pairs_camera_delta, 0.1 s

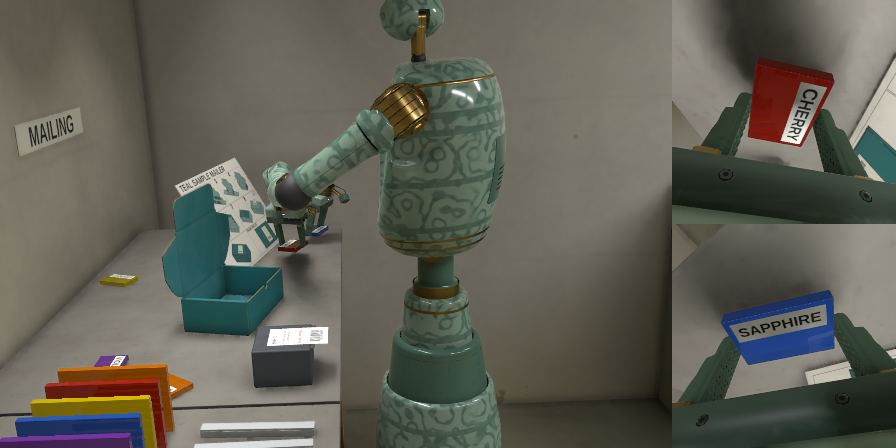R -68 13 2253, -20 92 35, -37 26 -89, 86. L -128 53 2073, 15 87 48, -92 -5 39, 58. Base. Camera 634, -5 -96 -26

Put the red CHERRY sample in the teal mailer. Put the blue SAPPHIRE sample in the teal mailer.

R: position x=-1 y=-26 z=-7 rotation rx=+0.1 ry=+0.0 rz=+0.0 grip=-8 | L: position x=-7 y=-17 z=-41 rotation rx=-0.5 ry=-7.8 rz=-2.1 grip=-8 | base forward=+0 left=+0 turn_left=+0.0
